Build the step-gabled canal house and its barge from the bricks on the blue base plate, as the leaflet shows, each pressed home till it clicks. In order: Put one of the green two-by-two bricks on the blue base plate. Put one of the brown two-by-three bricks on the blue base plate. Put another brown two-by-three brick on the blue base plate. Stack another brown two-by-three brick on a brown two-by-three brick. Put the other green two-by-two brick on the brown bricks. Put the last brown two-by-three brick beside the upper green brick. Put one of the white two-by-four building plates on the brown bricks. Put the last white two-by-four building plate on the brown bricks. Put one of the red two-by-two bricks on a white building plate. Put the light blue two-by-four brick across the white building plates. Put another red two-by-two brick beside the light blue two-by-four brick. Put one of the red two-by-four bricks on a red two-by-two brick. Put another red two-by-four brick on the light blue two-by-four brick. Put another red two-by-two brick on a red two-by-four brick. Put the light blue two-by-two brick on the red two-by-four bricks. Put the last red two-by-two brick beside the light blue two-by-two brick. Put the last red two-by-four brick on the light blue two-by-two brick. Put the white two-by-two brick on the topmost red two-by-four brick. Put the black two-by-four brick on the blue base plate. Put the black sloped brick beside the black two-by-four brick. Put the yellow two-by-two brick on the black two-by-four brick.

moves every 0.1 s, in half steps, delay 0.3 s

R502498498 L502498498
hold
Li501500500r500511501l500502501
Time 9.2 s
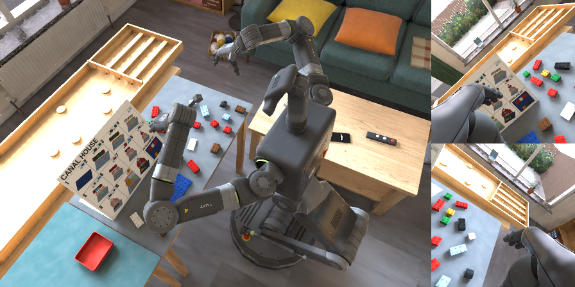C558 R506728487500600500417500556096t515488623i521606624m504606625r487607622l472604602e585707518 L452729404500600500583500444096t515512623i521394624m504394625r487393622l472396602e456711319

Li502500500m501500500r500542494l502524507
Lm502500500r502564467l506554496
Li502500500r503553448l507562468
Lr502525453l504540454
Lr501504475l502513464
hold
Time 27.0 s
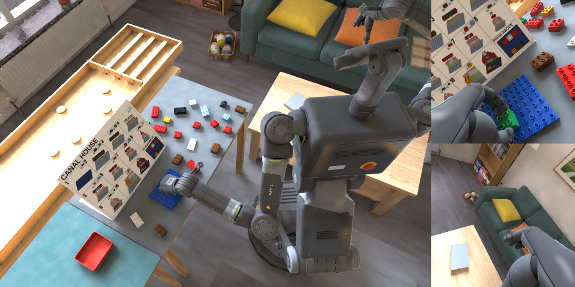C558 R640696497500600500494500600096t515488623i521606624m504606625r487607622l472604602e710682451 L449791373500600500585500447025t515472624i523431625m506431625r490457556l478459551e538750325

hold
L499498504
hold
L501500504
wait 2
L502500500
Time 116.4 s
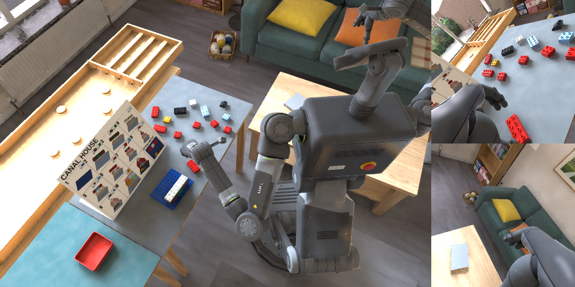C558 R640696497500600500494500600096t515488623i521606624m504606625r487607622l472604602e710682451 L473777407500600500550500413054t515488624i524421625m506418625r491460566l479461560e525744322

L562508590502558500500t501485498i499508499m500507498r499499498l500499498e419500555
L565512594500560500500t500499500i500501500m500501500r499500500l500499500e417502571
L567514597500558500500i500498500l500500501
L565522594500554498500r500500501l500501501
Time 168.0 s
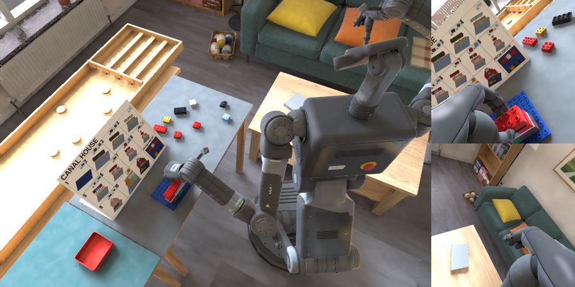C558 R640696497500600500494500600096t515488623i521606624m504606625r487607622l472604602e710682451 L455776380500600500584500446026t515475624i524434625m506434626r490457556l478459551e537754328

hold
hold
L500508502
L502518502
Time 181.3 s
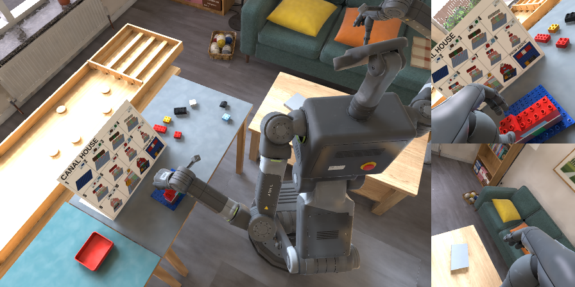C558 R640696497500600500494500600096t515488623i521606624m504606625r487607622l472604602e710682451 L449768370500600500583500444039t515480624i523426625m505426625r490458557l478459551e533748323

L564500618500552498500r500501505e456508522
L562498618500554498500r500500502
L563498620500556500500r500500501
L564498618500556500500
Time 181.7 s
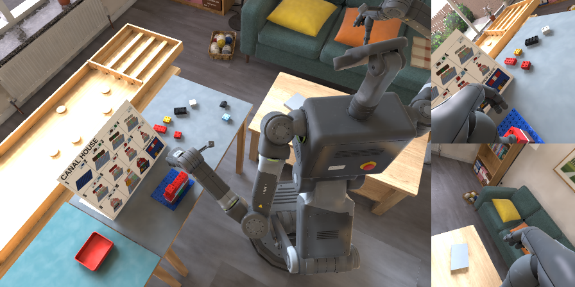C558 R640696498500600500494500600096t515488623i521606624m504606625r487607622l472604602e710682451 L460767390499600500566500425044t515483624i523424625m506424625r490459562l478461556e528750327

L562500618500556498500
L562498618502556498500
L563498620502556498500
L563498620502554500500
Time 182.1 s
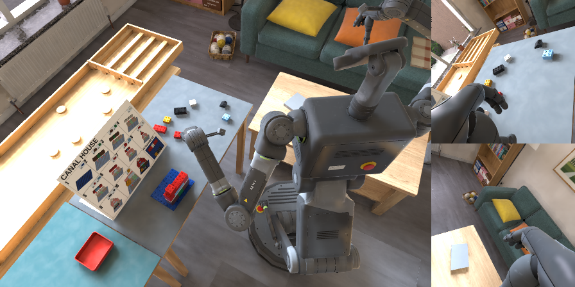C558 R640696497500600500494500600096t515488623i521606624m504606625r487607622l472604602e710682451 L473767414500600499533499406043t515482624i523424625m506424625r490460566l479461559e514751333

L563498620502552500500e420490604
L561498620502548500500e429486611
L562500618502546498500e439480616
L560510614502542498500e455482617
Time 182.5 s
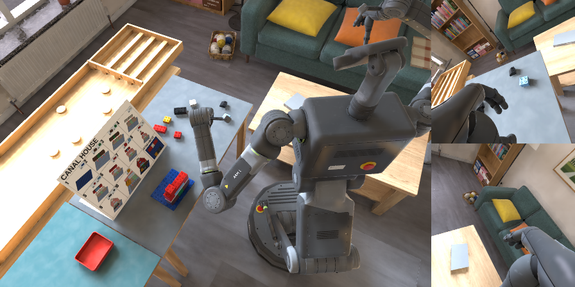C558 R640696497500600500494500600096t515488623i521606624m504606625r487607622l472604602e710682451 L488767441500600499488499401043t515482624i523424625m506424625r490460566l479461559e496749349

L554528601502534498500e479496604
L533562565502520500500e508516558
L512592526502508500500
L504590503
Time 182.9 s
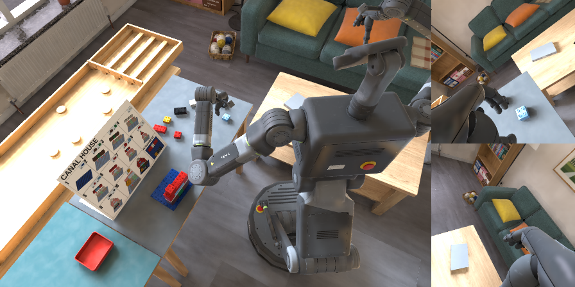C558 R640696498500600500494500600096t515488623i521606624m504606625r487607622l472604602e710682451 L500768465500600499456499410043t515482624i523424625m506424625r490460566l479461559e483745372

L501570496
L500536498
hold
hold
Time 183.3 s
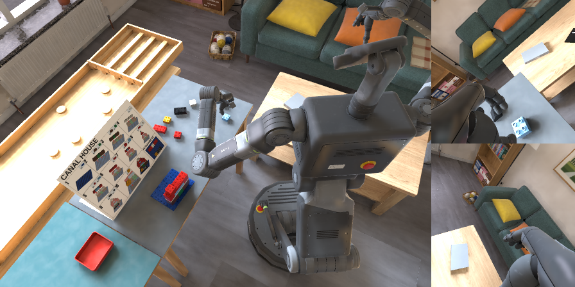C558 R640696498500600500494500600096t515488623i521606624m504606625r487607622l472604602e710682451 L504784473500600499448499415043t515482624i523424625m506424625r490460566l479461559e486749379

hold
hold
hold
hold
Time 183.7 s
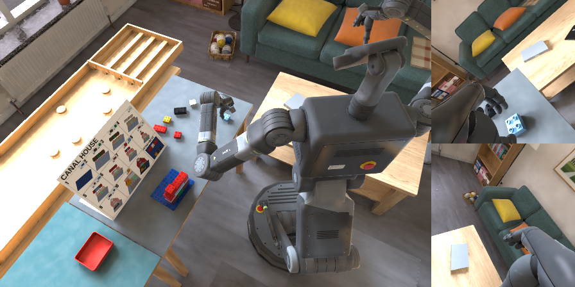C558 R640696498500600500494500600096t515488623i521606624m504606625r487607622l472604602e710682451 L504788473500600500448500415043t515482624i523424625m506424625r490460566l479461559e488751378

L500498498
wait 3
L504510503
L504520503
L504528503
L502526500
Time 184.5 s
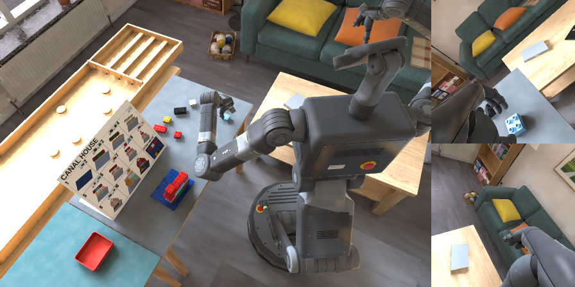C558 R640696498500600500494500600096t515488623i521606624m504606625r487607622l472604602e710682451 L504788473500600500448500414043t515482624i523424625m506424625r490460566l479461559e488751378

L502522500
L502514500
L502508500
hold
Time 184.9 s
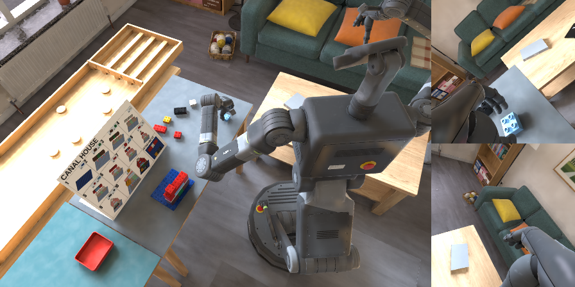C558 R640696498500600500494500600096t515488623i521606624m504606625r487607622l472604602e710682451 L505794473500600500448500414043t515482624i523424625m506424625r490460566l479461559e489752378

hold
L500498498
Lt500498500i500502500m500503500
Lt500492500i500508500m500508500
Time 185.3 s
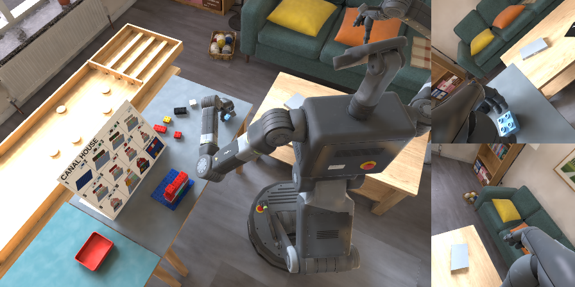C558 R640696498500600500494500600096t515488623i521606624m504606625r487607622l472604602e710682451 L505796473500600500448500414043t515482624i523424625m506424625r490460566l479461559e490753378

L500500500t500489500i500511500m500512500
Lt500495500i501505500m500504500
Lt501491498i500503499m500504498r500500499l500499499
Lt502475492i499510497m500511495r500500497l500500498
L500496500t504462484i498518494m499518492l501500497
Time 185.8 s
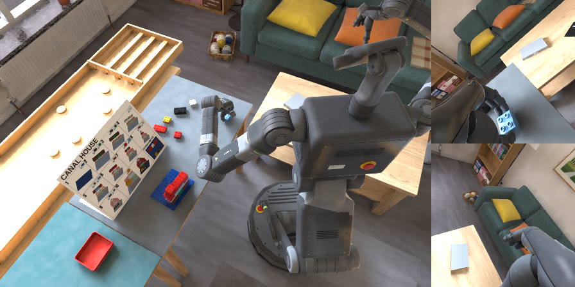C558 R640696498500600500494500600096t515488623i521606624m504606625r487607622l472604602e710682451 L505796473500600500448500414030t515476624i523431625m506431625r490460566l479461559e490753377

L500476498t504462483i498519494m499519492r500500497l501500497
L497452492500498500500t504461483i497521493m499521491r500500497
L489426476500492500500m499522491l501500498e483480477
L480412457500484500500r500500497l500500498e482476459
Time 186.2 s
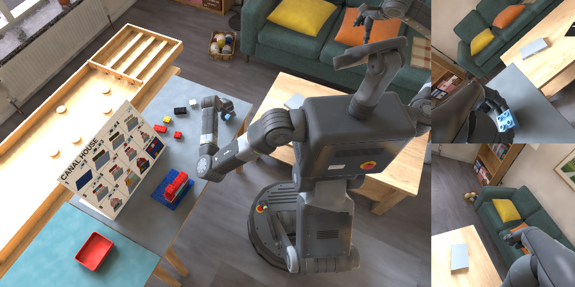C558 R640696498500600500494500600096t515488623i521606624m504606625r487607622l472604602e710682451 L505796473500600500448500414026t515473624i524432625m506432625r490460564l479461558e490753377

L465414434500474500500t505462482m499520491l500500498e489476434
L456424415500466500500t504464484i498518494m500519492r500499497l500500498e504482414
L448440401500458500500t504466486m500517493r500499497l500499498e526492403
L445454395498454500500t503467487i499517495e543500401
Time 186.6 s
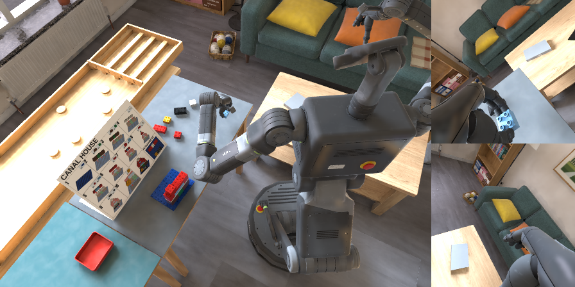C558 R640696498500600500494500600096t515488623i521606624m504606625r487607622l472604602e710682451 L502783469500600500453500412025t515473624i523433625m505433625r490460561l479461555e487749373

L443466391498448500500t503468487i499516495r500499498l500499499
L442472386498444500500t503469488m499516493l500499499
L440480386498444500500t503470489m499516494r500499499l500499499
L439486388498444500500t502471489i498515496m500515494r500499499l500499499
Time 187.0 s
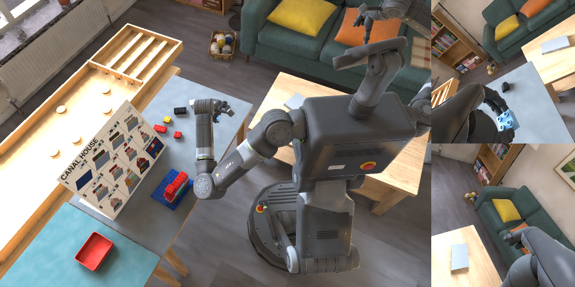C558 R640696498500600500494500600096t515488623i521606624m504606625r487607622l472604602e710682451 L492770450500600501479501402025t515473624i523432625m506433625r490459557l479460552e491747354

L439492388498442500500m500515494
L438496386498442500500
L438498384498442500500t502472490
L439500388498444500500
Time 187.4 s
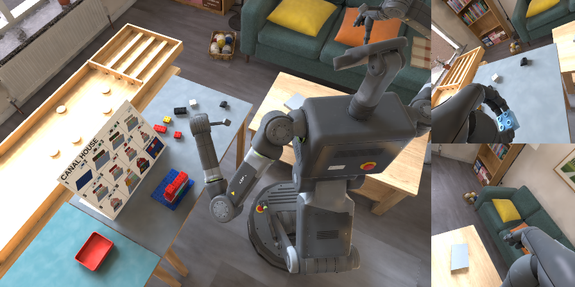C558 R640696497500600500494500600096t515488623i521606624m504606625r487607622l472604602e710682451 L480765427500600501518501402026t515473624i523432625m506433625r490458556l478459551e507748336

L438500386498446500500i499514496
L437500388498450500500m499514494
L443500395498456500500e536498487
L448500401498460500500
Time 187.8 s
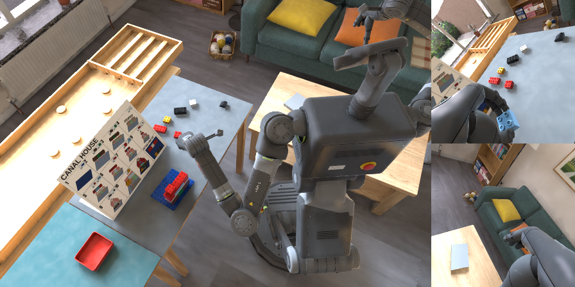C558 R640696497500600500494500600096t515488623i521606624m504606625r487607622l472604602e710682451 L467764403500600501556501417026t515473624i523433625m506433625r490458556l478459551e522748326

L459500421498470502500
L470500443498480502500
L484506471
L493512491500496500500
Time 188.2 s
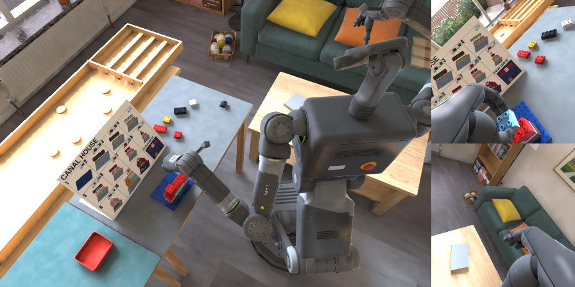C558 R640696497500600500494500600096t515488623i521606624m504606625r487607622l472604602e710682451 L455764381501600501579500439026t515473624i524433625m506433625r490458556l478459551e530747323

hold
hold
L502498502
hold
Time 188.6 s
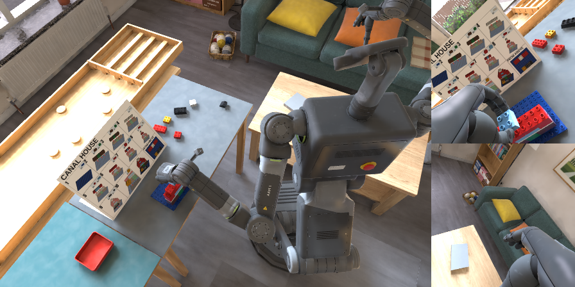C558 R640696497500600500494500600096t515488623i521606624m504606625r487607622l472604602e710682451 L451766373500600500585500447026t515473624i524433625m506433625r490458556l478459551e532746322

hold
hold
hold
L499500504
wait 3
L504500503
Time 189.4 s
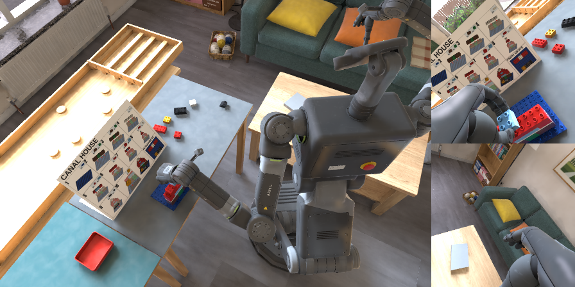C558 R640696497500600500494500600096t515488623i521606624m504606625r487607622l472604602e710682451 L451766373500600500585500447026t515473624i524433625m506433625r490458556l478459551e532747322

L506502503500502500500t503471489i498515495m500515494
L506510503
L502516502
L500520502
L500518500
